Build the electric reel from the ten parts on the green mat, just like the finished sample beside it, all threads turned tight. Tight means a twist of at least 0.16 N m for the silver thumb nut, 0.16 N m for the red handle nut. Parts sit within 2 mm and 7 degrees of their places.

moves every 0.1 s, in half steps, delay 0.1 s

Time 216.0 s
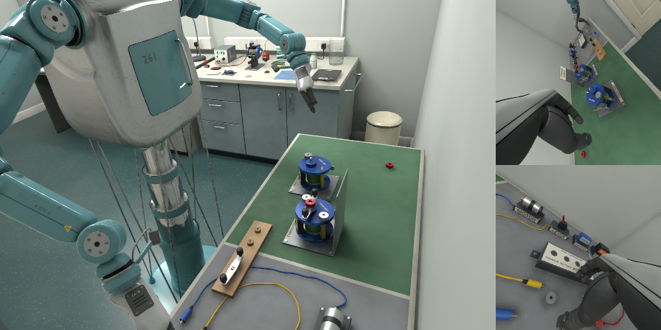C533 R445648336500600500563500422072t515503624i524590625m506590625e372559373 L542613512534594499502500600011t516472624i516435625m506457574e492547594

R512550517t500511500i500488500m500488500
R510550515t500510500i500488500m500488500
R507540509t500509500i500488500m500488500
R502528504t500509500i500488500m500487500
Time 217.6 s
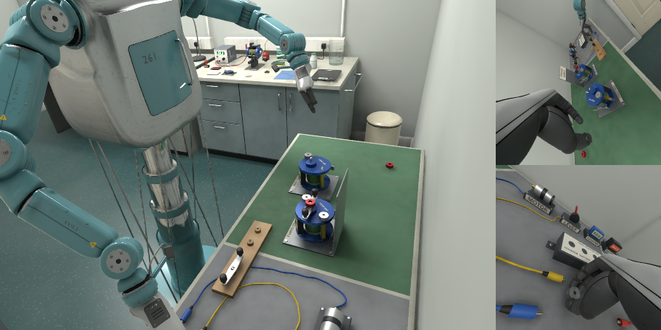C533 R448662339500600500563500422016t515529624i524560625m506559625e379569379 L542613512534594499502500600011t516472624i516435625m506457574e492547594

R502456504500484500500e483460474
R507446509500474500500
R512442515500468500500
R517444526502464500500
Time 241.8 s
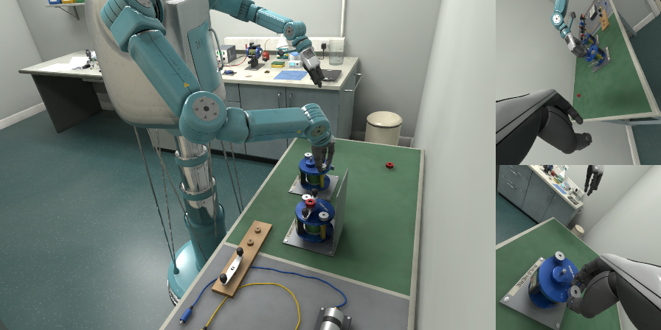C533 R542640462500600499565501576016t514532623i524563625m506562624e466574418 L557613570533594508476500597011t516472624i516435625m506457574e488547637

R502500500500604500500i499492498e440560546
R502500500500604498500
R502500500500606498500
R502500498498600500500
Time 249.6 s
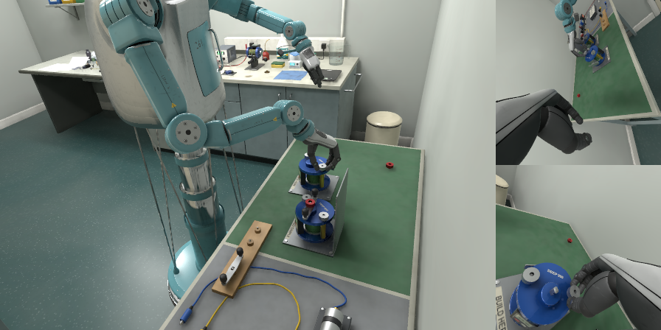C533 R542641462500600500600500496015t514532624i524563625m506561624e451590432 L557613570534594508476500597011t516472624i516435625m506457574e488547637

Rt504516495
hold
R504500500500500500500
R502500500
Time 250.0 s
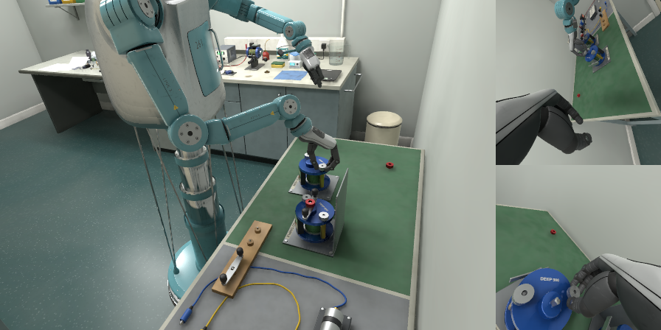C533 R542641462500600500596500474015t514531624i524562625m506561624e451592439 L557613570534594508476500597011t516472624i516435625m506457574e488547637

hold
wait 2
R504500500500496500500t503511497i499495499m500498499
R504500500500486502500t501503500i500499500m500499500
R504500500500450502500t500499500i500501500m500501500
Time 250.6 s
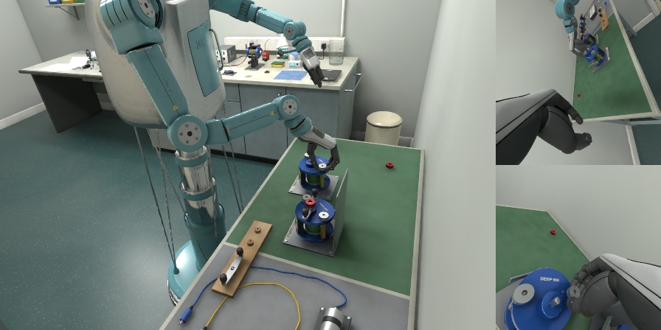C533 R542641462501600500597499474015t514531624i524563625m506561624e450592439 L557613570533594508476500597011t516472624i516435625m506457574e488547637

R504500500500412502500t500499500i500501500m500501500
R502500500500396500500t500499500i500502500m500502500
R500502498500394500500t499499499i500503500m500503500
R500502498500398502500t499499499m500503500
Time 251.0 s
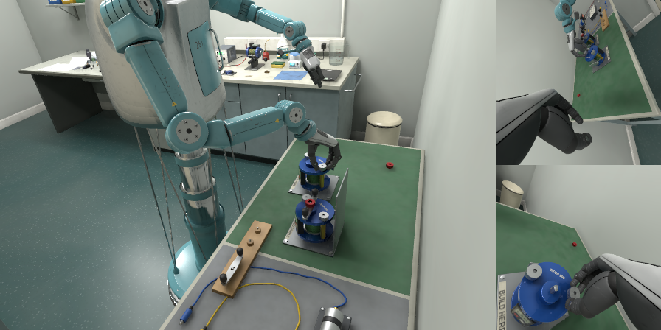C533 R542640463500600500596500526020t515528625i524564625m506562624e454586425 L557613570533594508476500597011t516472624i516435625m506457574e488547637

R500500496500404502500
R502498496502404502500t500499500i500501500m500502500
R502498498502402500500t501499500i500501500
R502496502502418500500t501499501m500502501
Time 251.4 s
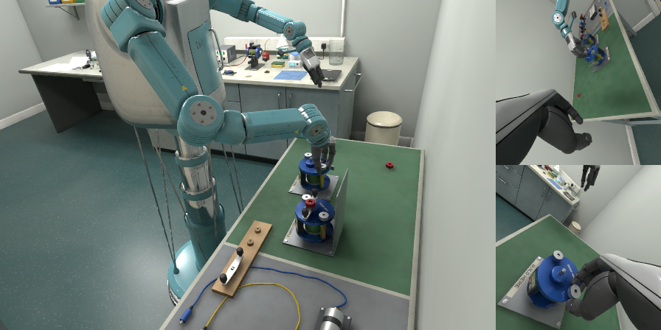C533 R542641462500600499555501583024t514527624i524566625m506565624e466575420 L557613570533594508476500597011t516472624i516435625m506457574e488547637

R500496502502456500500
Ri500501500
hold
hold
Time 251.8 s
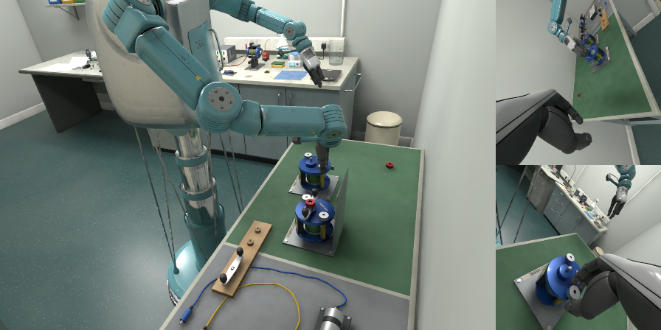C533 R542640462500600500521500598026t515526625i524567625m506567625e474572425 L557613570533594508476500597011t516472624i516435625m506457574e488547637

hold
Rt500503500i500498500m500498500
R500502500t500506500i500495500m500495500
R500502500500502500500t500506500
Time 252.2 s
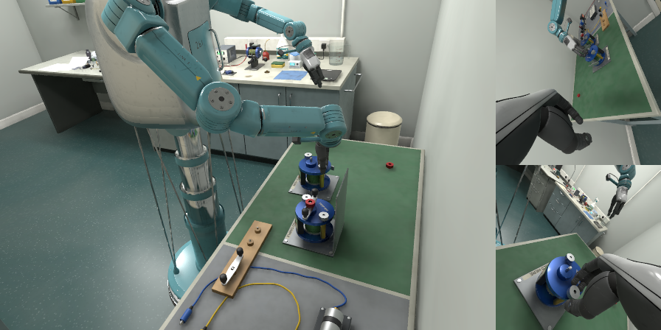C533 R542640462500600500521500598025t515527625i524567625m506567625e474572425 L557613570533594508476500597011t516472624i516435625m506457574e488547637

R500502500500506500500i500495500m500495500
R500500500500512500500t501504499i499499500m500499500
R500502500500522500500t501510497i499497499m500497498
R500502498498550500500t502516495i498494498m500494497
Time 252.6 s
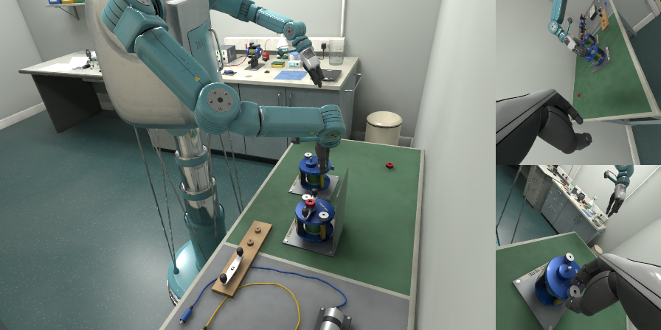C533 R542640462500600500526500597018t515530625i524564626m506562626e473572424 L557613570533594508476500597011t516472624i516435625m506457574e488547637

R500502500500580500500t502517494i499493497e437528469
R500500502500596498500t502517494i499491497m500493497e424548491
R500500502500600498500t502516495
R502500502502602498500e439556539
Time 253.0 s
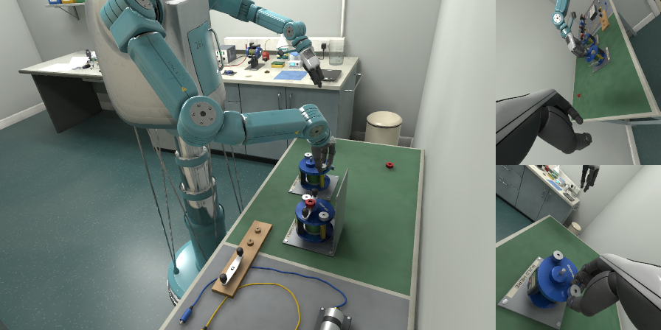C533 R542641462500600499569501572015t514533624i524563625m506562625e462578420 L557613570533594508476500597011t516472624i516435625m506457574e488547637

R502500502502604498500t503516495
R504500500500606500500
R504500500498604500500
R504498500498572498500e499522564
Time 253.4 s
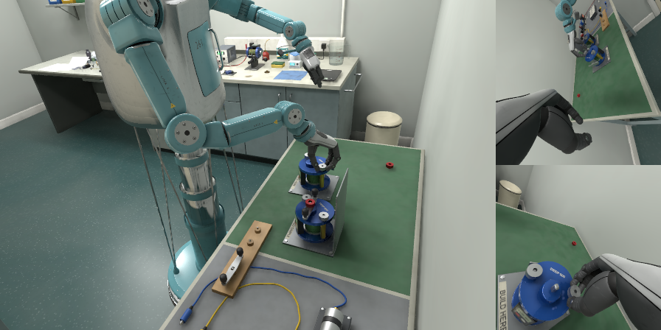C533 R542641462500600500600500506015t514532624i525562625m506561624e451590432 L557613570533594508476500597011t516472624i516435625m506457574e488547637

R504498498498532498500
hold
hold
R500500500500500500500t504518494m500494498
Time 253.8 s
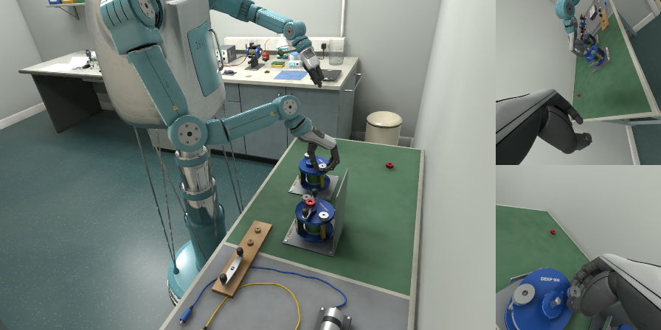C533 R542641462501600500596499473015t514532624i524562625m506561624e450593440 L557613570533594508476500597011t516472624i516435625m506457574e488547637

hold
hold
hold
R500500500
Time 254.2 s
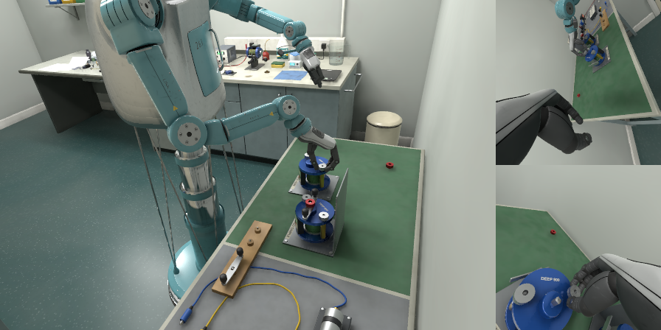C533 R542641462501600500596499473015t514532624i525562625m506561625e450593440 L557613570533594508476500597011t516472624i516435625m506457574e488547637

hold
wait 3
R502500500500496500500t503510498i499496499m500496499
R504498498500486500500t500501500i500499500m500499500
R504498498500450502500t500499500i500501500m500501500
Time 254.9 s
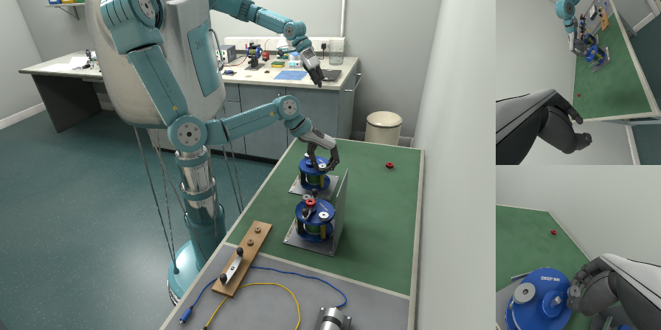C533 R542641462501600500597499476016t514531624i525563625m506562625e450593440 L557613570533594508476500597011t516472624i516435625m506457574e488547637

R504500500500412502500t500499500i500502500m500502500
R502500500500394500500t500499499i500503500m500503500
R500500500500392500500t499499499i500503500m500503500
R500500498502396500500t499498499m500503500
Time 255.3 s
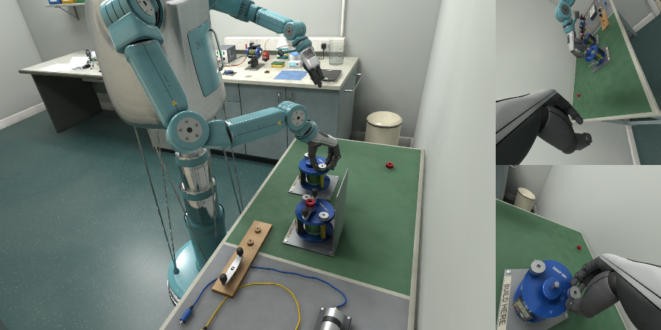C533 R542641463500600499593500537021t515528624i525565625m506564625e454586426 L557613570533594508476500597011t516472624i516435625m506457574e488547637

R500500496502400502500
R500498498502400502500t500498500m500502500
R500498500502398500500
R502496502502426498500t501499500i499501500
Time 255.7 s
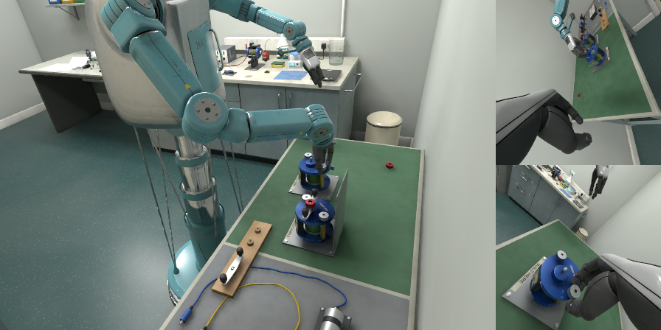C533 R542641462500600499544501590025t514526624i525567625m506567625e466575420 L557613570533594508476500597011t516472624i516435625m506457574e488547637

R502496502502466498500
hold
R498500500
Rm500499500
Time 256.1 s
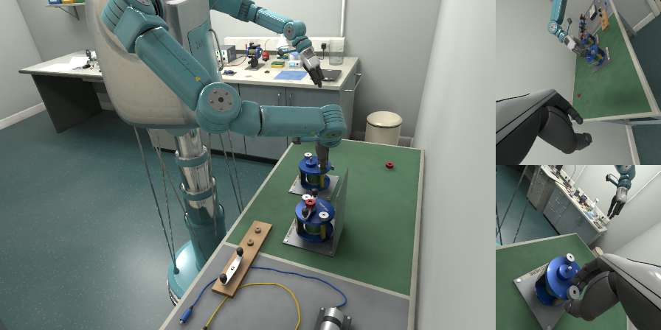C533 R542640462501600500521499598027t515526624i524568625m507567625e474572425 L557613570533594508476500597011t516472624i516435625m506457574e488547637

R500502500t500504500i500496500m500495500
hold
R500502498500502500500i500496500m500495500
R500502500500504500500t500503500i500496500m500497500
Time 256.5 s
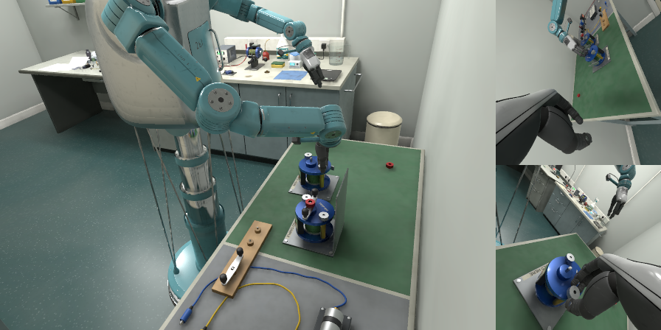C533 R542640462501600500521500598020t515529624i524564625m506563625e474572425 L557613570533594508476500597011t516472624i516435625m506457574e488547637

R500502500498510502500i500501500m500499500
R500502498498516500500t501500500i499500500m500499499
R500502498500542500500t501507498i499497499m500496498
R498502500500576500500t501511497i499493498m499494497
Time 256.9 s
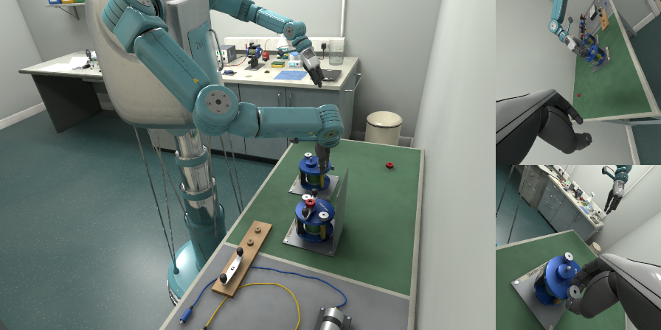C533 R542641462500600499531501595019t515529624i523564625m507562625e472573424 L557613570533594508476500597011t516472624i516435625m506457574e488547637

R498500502500596500500e423548487
R498500502502600498500t502511497i499493498m500494498e424558516
R500500500502602498500t503513496i499493498m500493498
R500500502500604498500
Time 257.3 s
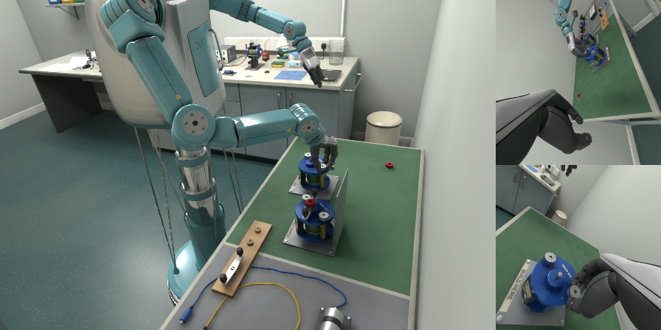C533 R542641462500600500584500554016t514531623i524563625m506561625e458581422 L557613570533594508476500597011t516472624i516435625m506457574e488547637

R500500502500606500500t503514496i499492498m500493498
R502500500500606500500
R502500500498580498500e493528576
R500498502498538498500
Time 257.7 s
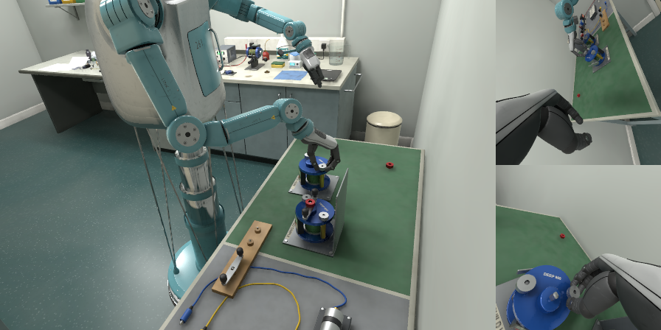C533 R542641462500600501598500483015t514531624i524562625m507560625e450592437 L557613570533594508476500597011t516472624i516435625m506457574e488547637

hold
R502500500
Rt502510498i499496499m499496499
R502500502500498502500t501505499i500498499m500498499
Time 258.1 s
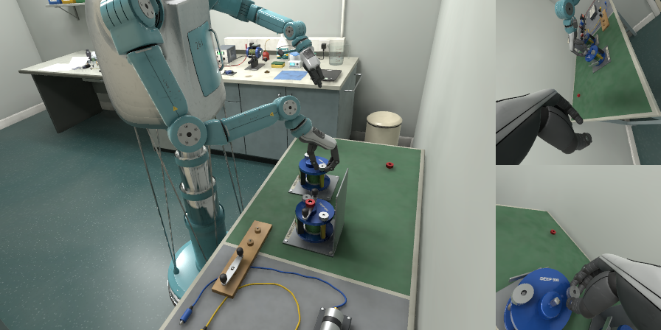C533 R542641462501600500597499474015t514531624i524562625m507560625e450593441 L557613570533594508476500597011t516472624i516435625m506457574e488547637

R502498500500494502500t500501500i500500499m501500500
R502500500500466500500t500499500i500501500m500501500
R502500502500426500500t500499500i500502501m500502500
R500500502500400500500t500499500i500503501m500503500
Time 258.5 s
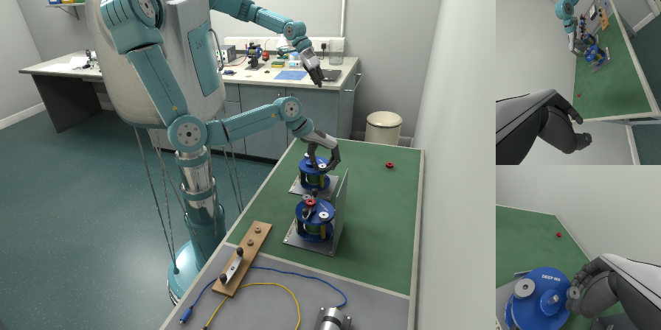C533 R542641463500600500600500491019t514528624i524563625m507561626e450592438 L557613570533594508476500597011t516472624i516435625m506457574e488547637

R498500500500392500500t500498500i500503500m500503500
R498500496500394502500t500498499
R500500496502398502500m500502500
R500500498502400502500t501500500i500501500m500504500
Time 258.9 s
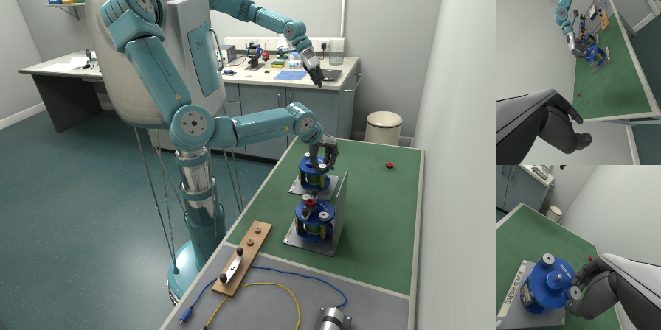C533 R542641462500600498578501563024t514526624i524566625m507564626e458581421 L557613570533594508476500597011t516472624i516435625m506457574e488547637

R500500498502398500500i500501500
R502496500502412500500
R502496502502450498500i500501500
R500498502
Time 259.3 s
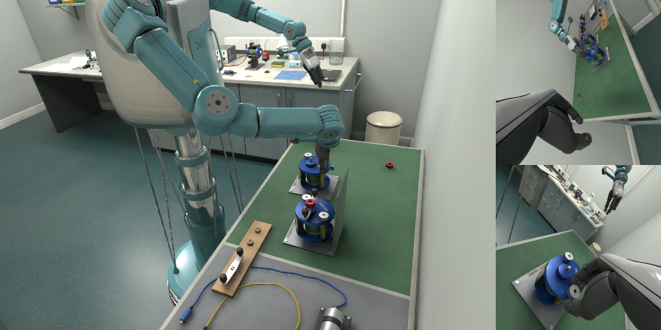C533 R543640462500600500524500597026t515526624i524567625m507568626e472573424 L557613570533594508476500597011t516472624i516435625m506457574e488547637

hold
hold
Rt500499500
Rt500501500i500499500m500498500
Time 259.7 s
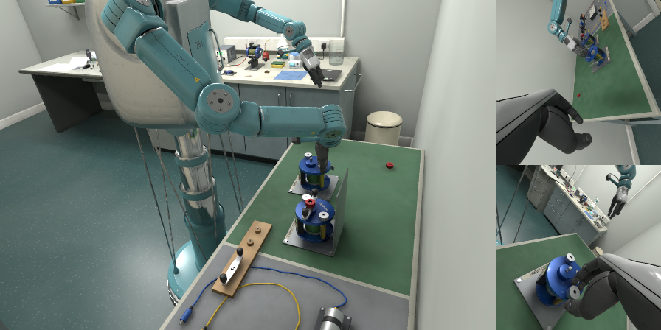C533 R542640462501600500521500598027t515526624i524568625m507568626e474573425 L557613570533594508476500597011t516472624i516435625m506457574e488547637

Rt500504500i500495500m500494500
R498502500
R500502500500502502500t500504500i500495500m500495499
R500502500500504502500t500504500i500496500
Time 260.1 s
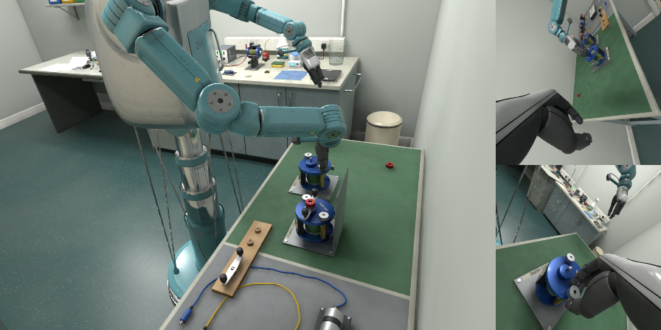C533 R542640462501600500521500598019t515529624i524564625m507563626e474573425 L557613570533594508476500597011t516472624i516435625m506457574e488547637

R500502500500510500500t500503499i499498499m500497499
R500502498500518500500t501509497i499496498m499495498
R500502498500546500500t502516495i498493497m499492497
R500502500500576500500
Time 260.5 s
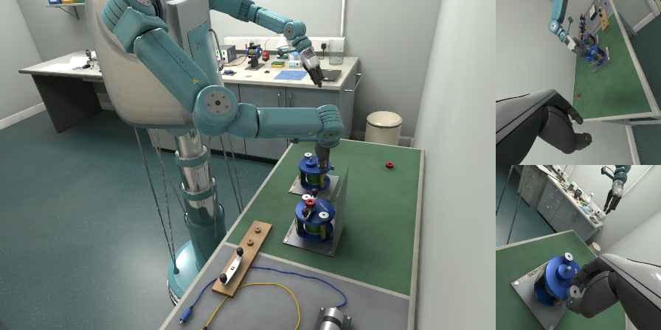C533 R542641462500600500532500595016t515531624i524563625m506562625e472573424 L557613570533594508476500597011t516472624i516435625m506457574e488547637

R498500500500592498500i499492498
R498502500500596498500
R500502502500598500500e445546522
R500502502502602500500
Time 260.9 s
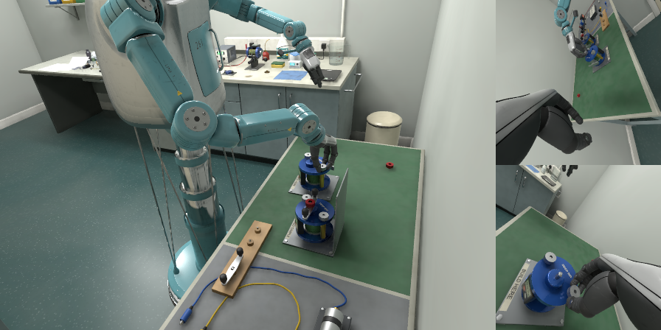C533 R542641462500600499584500555015t515532624i524563625m506561625e460579419 L557613570533594508476500597011t516472624i516435625m506457574e488547637

R502500500500604498500
R502500500500606498500
R502500500500584500500
R502500500500542500500
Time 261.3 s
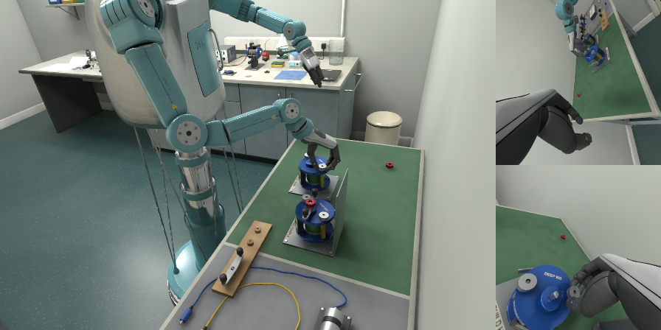C533 R542641462500600500599500484015t514531624i524562625m506560625e451590433 L557613570533594508476500597011t516472624i516435625m506457574e488547637

R502500500498512500500
hold
hold
R502500500500496500500t501508498i499496499m500497499
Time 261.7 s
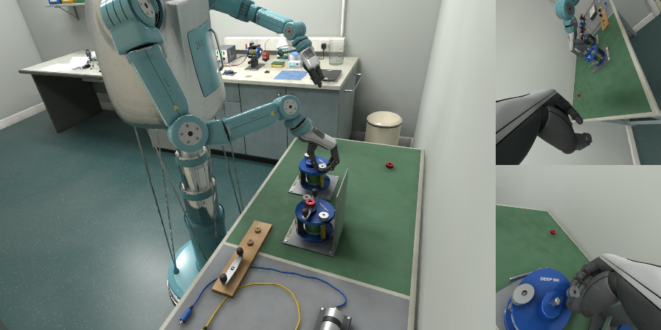C533 R542641462501600500596499474015t514531624i524562625m506560625e451592439 L557613570533594508476500597011t516472624i516435625m506457574e488547637

R502500500500486500500t499500500i500499500m500499500
R502500500500450502500t500499500i500501500m500501500
R502500500500414502500t500499500i500502500m500502500
R500500500500396502500t500499500i500503500m500503500
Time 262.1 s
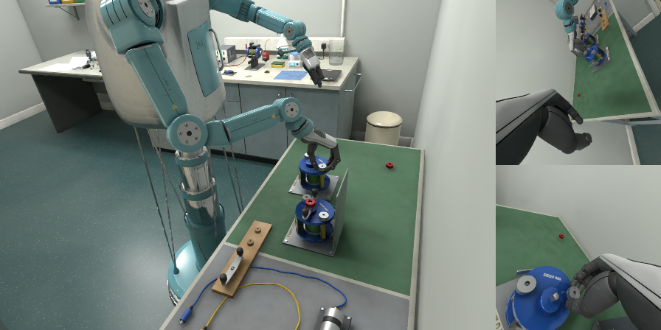C533 R542641462500600499600500498018t514528624i524563625m506561625e451591434 L557613570533594508476500597011t516472624i516435625m506457574e488547637

R500500500500394502500t500498500i500503500m500503500
R500500498502400502500m500503500
R500500498502404500500i500502500m500504500
R500500498502404500500
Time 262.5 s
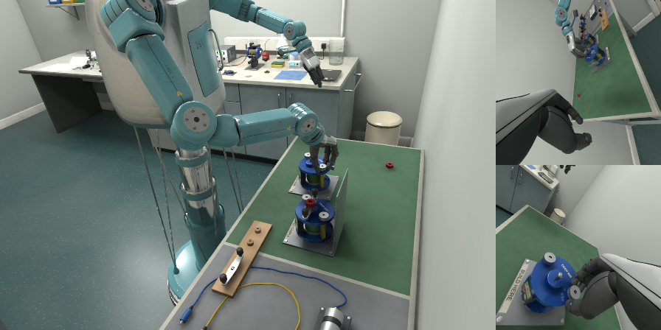C533 R542641462500600499575501566023t514527624i524566625m506565625e459579419 L557613570533594508476500597011t516472624i516435625m506457574e488547637

R502498500502402502500
R502496502502420500500t501499500
R502496504502456500500
R500500502500486500500i499501500
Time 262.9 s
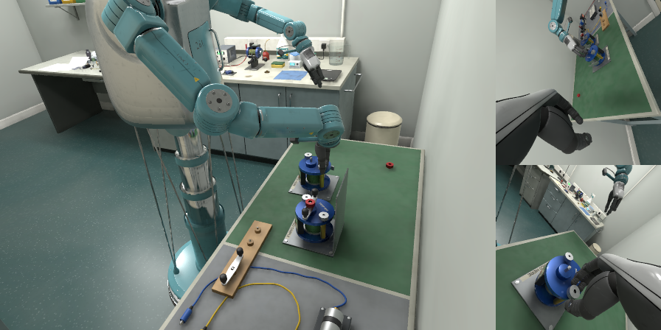C533 R542641462500600500523500597026t515526624i524567625m506567625e473572424 L558613570533594508476500597011t516472624i516435625m506457574e488547637

hold
hold
Rt500505500i500496500m500495500
R500500500500502500500
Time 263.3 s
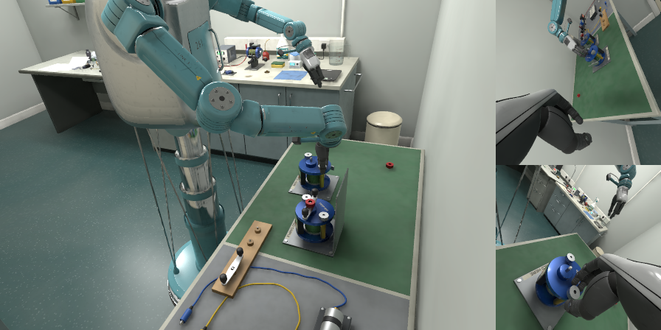C533 R542640462500600500521500598026t515526624i524568625m506567625e474572425 L557613570533594508476500597011t516472624i516435625m506457574e488547637

R498500498500504500500i500495500m500495500
R498502498500506500500t500501500i500495500m500497500
R500502500500510500500t500505499i500498499m500498499
R500502500500520500500t501511497i499495498m500495498
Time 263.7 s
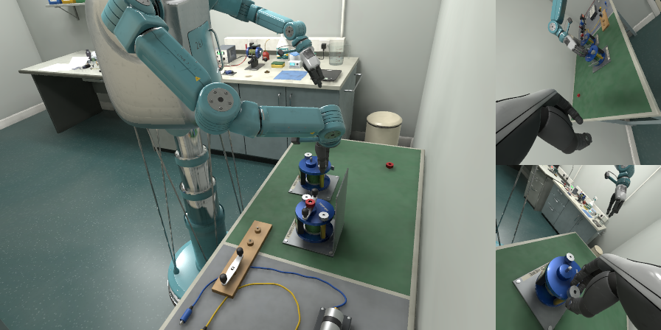C533 R542641462500600500524500597018t515530624i524563626m506562625e474572424 L557613570533594508476500597011t516472624i516435625m506457574e488547637

R500502498500552500500t502516495i499494498m500493497
R500502500500582500500i499494498m500494497e437528469
R498500502500594500500t502515495i499492498m500493497e426546492
R500500502500596498500
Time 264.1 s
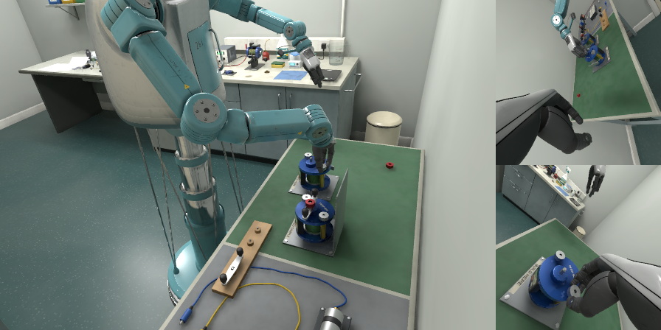C533 R542641462500600499563501578015t515532624i524563625m506561625e466575420 L557613570533594508476500597011t516472624i516435625m506457574e488547637

R500502502500598498500e442554536
R502500502500602498500
R502500500500604500500
R502500500500604500500
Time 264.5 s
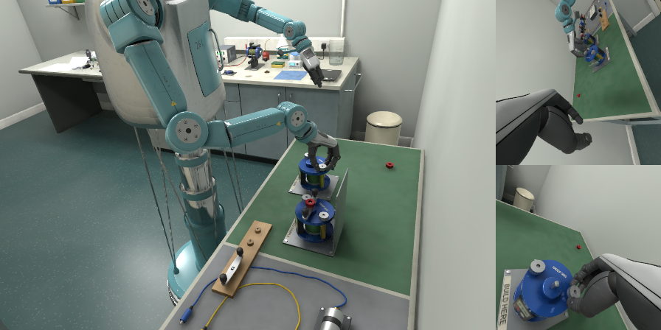C533 R542641462500600500599500517015t514532624i524562625m506561624e453586426 L557613570533594508476500597011t516472624i516435625m506457574e488547637

R502500500500576498500t504516495i498493498
R502500500498536498500
hold
hold
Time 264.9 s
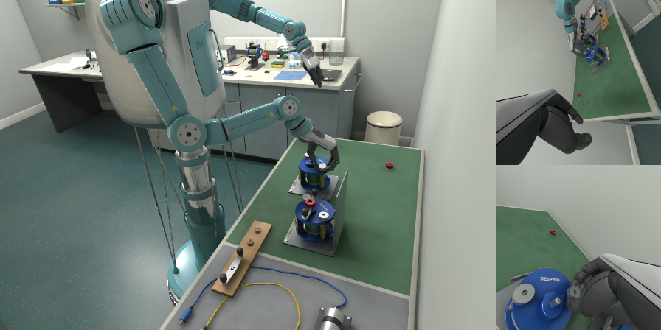C533 R542641462501600500596499473015t515531624i524562625m506560624e450593441 L557613570533594508476500597011t516472624i516435625m506457574e488547637

R502500500500496502500t503515496i499494498m500495498
R504498500500484502500t501507498i499497499m500498499
R504500500498450500500t499500500i500501500m500501500
R502500500498412500500t500499500
